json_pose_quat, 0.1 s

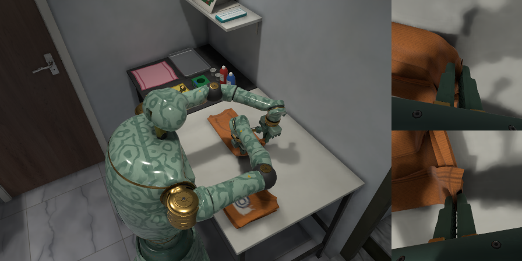R 472 106 878, 16 11 -98, 11 -99 -10, 4. L 609 129 876, -11 8 -99, 11 -99 -9, 7. Base. Camera 20 -757 1990, 18 69 -70, 94 -33 -8
{"right": {"position": [0.472, 0.106, 0.878], "rotation": [0.052, -0.994, -0.052, -0.081], "gripper": 0.004}, "left": {"position": [0.609, 0.129, 0.876], "rotation": [0.044, -0.996, -0.058, 0.053], "gripper": 0.007}, "base": [0.000, 0.000, 0.000]}

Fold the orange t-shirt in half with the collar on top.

{"right": {"position": [0.471, 0.115, 0.894], "rotation": [0.051, -0.994, -0.051, -0.081], "gripper": 0.003}, "left": {"position": [0.608, 0.139, 0.893], "rotation": [0.044, -0.996, -0.058, 0.055], "gripper": 0.008}}
